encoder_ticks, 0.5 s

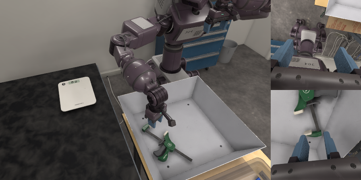R joints 94 87 -72 79 -82 79 -11, 735 -500 141, 0 1 -100, 44 -90 -1, 36. L joints 140 45 -64 117 -59 96 -72, 457 -38 406, 0 0 -100, 0 -100 0, 94. Torso joints 118. Camera 1223 -782 875, -68 25 -69, 35 94 0
3114,3039,1226,2951,1120,2949,1917,36,3643,2560,1319,3378,1382,3142,1225,94,118

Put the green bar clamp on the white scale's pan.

3070,2982,1217,2912,1099,2893,1879,36,3643,2560,1319,3377,1382,3142,1224,94,118
